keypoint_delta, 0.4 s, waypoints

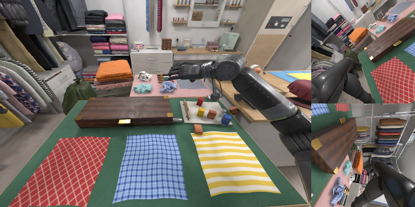R 134 243 489, -5 61 79, -99 -13 5, 96, tips 15 -12 123, 21 106 124, 4 106 125, -13 107 122, -28 104 102. L -405 193 143, 0 100 0, 5 0 -100, 72, tips 15 12 123, 15 -106 124, 6 -44 74, -10 -40 66, -21 -39 60. Base. Head -3 30. Camera 1269, 1 64 77, 100 -1 0

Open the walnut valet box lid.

R552526484518555410516586413t500500500i500500500m500500500r500500500l500500500 L507503502494501507499499498t500500500i500500500m500500500r500500500l500500500 B500500500
